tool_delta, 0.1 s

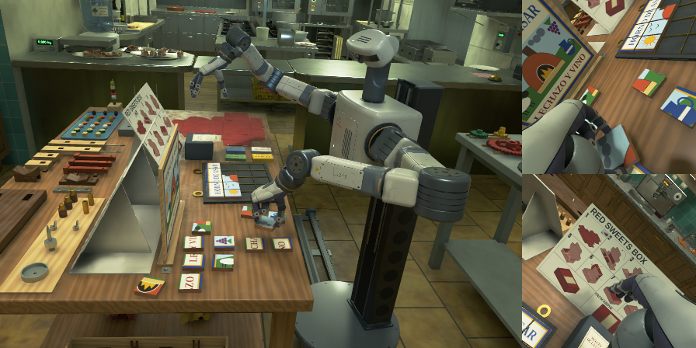R -168 388 1486, 0 100 0, -97 0 -23, 96, tips 15 -12 123, 21 106 124, 4 106 125, -13 107 122, -28 104 102. L 52 598 968, 5 100 -3, 91 -6 -41, 32, tips 15 -14 124, 15 -78 126, 7 -45 63, -10 -42 57, -22 -42 51. Base. Camera 667, 3 43 90, 100 -6 0

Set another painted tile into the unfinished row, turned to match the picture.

R500500500500500500500 L542463497499499515485t501486498i501514498m500501500r500499499l500500500 B500500500
